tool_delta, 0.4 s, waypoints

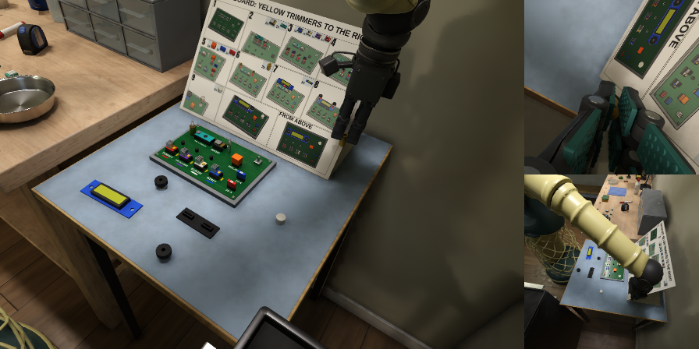R 196 370 516, -4 100 2, 32 0 95, 7. Base. Camera 494, 6 70 72, 100 -9 0

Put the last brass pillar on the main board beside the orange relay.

R616482505503498423493 B500500500
